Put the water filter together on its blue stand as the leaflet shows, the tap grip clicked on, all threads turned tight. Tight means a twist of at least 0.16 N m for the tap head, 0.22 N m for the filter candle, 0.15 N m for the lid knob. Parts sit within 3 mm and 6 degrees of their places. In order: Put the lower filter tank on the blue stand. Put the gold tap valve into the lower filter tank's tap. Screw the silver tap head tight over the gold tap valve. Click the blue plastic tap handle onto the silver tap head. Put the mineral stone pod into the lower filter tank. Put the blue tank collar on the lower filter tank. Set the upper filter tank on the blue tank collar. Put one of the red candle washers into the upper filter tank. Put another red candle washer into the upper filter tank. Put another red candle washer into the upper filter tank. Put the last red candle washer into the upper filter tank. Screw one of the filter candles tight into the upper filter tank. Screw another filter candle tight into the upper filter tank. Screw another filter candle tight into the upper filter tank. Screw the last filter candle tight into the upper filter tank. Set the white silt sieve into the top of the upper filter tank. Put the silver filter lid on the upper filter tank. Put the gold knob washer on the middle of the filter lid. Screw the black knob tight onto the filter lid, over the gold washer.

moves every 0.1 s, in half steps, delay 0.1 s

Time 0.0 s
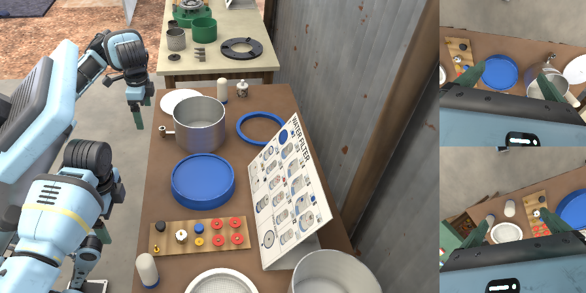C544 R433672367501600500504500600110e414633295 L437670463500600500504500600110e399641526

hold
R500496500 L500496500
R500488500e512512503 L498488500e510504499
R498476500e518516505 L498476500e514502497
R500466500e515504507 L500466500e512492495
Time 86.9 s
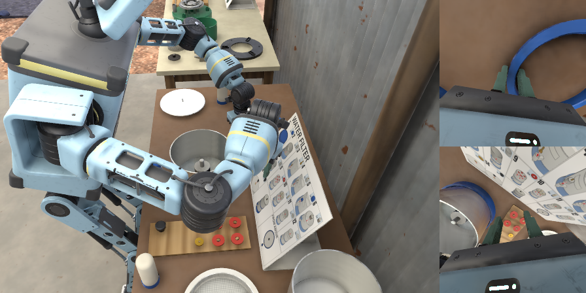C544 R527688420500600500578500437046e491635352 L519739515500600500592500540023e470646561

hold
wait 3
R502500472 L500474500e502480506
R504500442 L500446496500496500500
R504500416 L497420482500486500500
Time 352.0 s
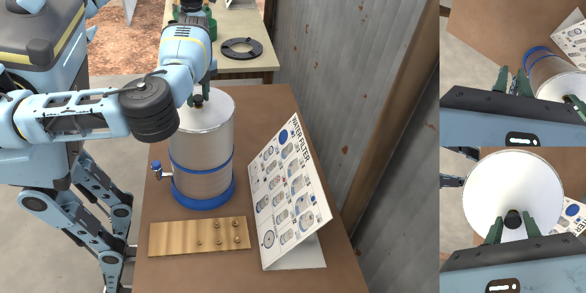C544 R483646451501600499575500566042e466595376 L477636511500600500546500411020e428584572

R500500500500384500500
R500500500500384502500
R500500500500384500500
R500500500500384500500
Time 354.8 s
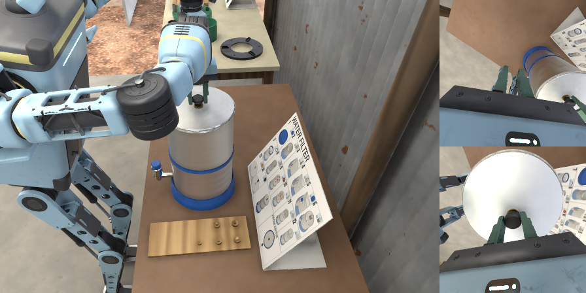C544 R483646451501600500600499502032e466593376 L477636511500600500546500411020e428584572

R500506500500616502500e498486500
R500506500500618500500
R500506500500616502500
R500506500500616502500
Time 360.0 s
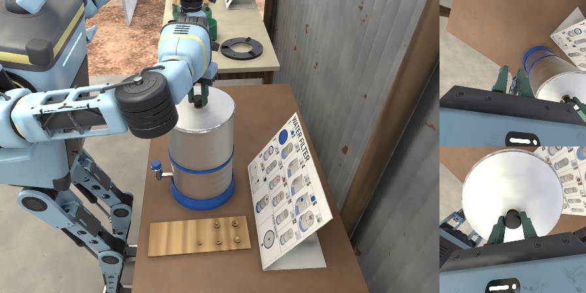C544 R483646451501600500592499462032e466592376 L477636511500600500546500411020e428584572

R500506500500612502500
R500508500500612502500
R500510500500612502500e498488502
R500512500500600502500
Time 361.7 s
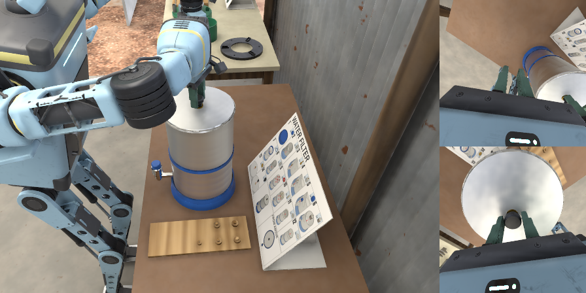C544 R483646451501600499460500408036e465587376 L477636511500600500546500411020e428584572

R500500500
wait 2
R500476500500498500500
R500450500500494500500
R500432500500478500500
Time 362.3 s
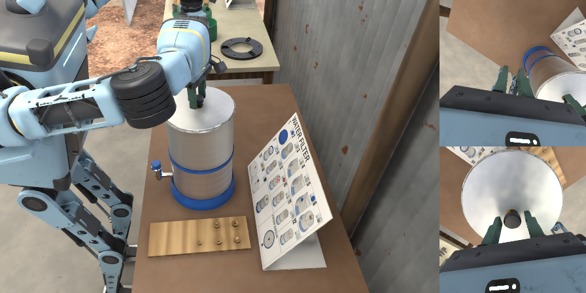C544 R483646451501600499460500408048e464586376 L477636511500600500546500411020e428584572

R500430500500462502500
R502444500500448502500
R502462500500442500500
R500476500500452500500
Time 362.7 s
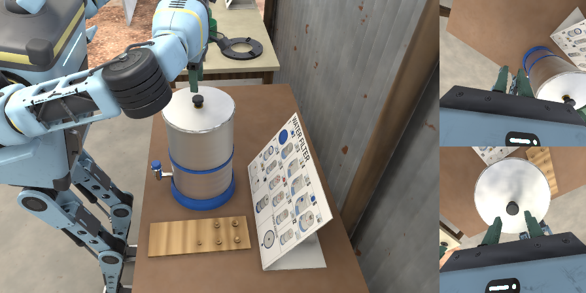C544 R483630451500600500486500401048e463581377 L477636511500600500546500411020e428584572

R500484502502466500500
R500492500500482500500
R500498500500494500500
hold
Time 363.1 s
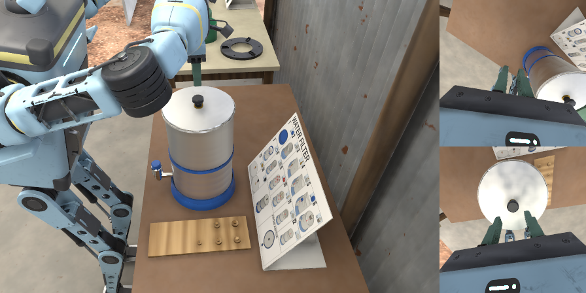C544 R483626451500600500513500401048e463581377 L477636511500600500546500411020e428584572

hold
hold
hold
hold
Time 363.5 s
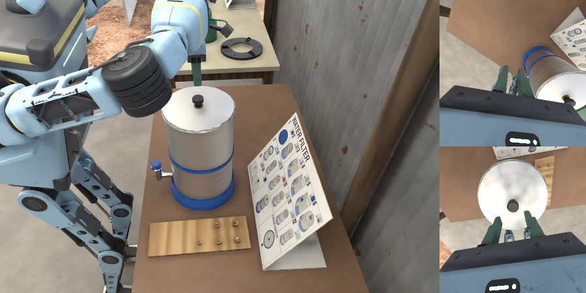C544 R483626451500600500514500401048e463581377 L477636511500600500546500411020e428584572

hold
hold
hold
hold
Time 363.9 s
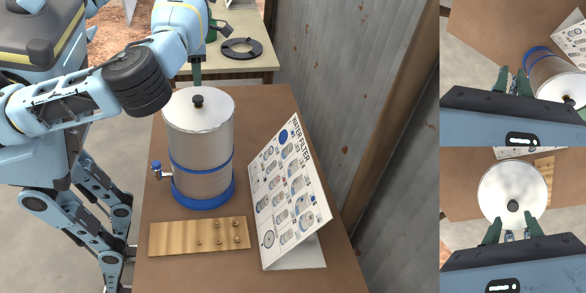C544 R483626451500600500513500401048e463581377 L477636511500600500546500411020e428584572

done
